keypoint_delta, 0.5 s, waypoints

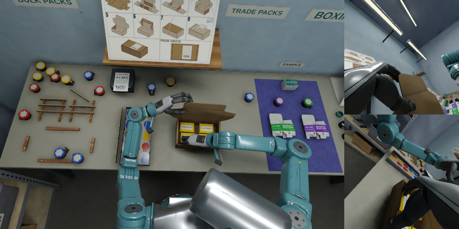R 155 1030 290, 1 100 8, -95 -2 31, 75, tips 15 2 124, 21 92 126, 4 92 126. L 105 875 423, 95 31 6, -28 91 -29, 66, tips 15 -6 125, 21 -87 126, 4 -88 125. Base. Camera 1095, 5 92 40, 100 -5 0

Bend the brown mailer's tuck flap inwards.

R500500500496500501505500498t500500500i500500500m500500500 L508494482483515547499523486t500501500i500500500m500500500 B500500500
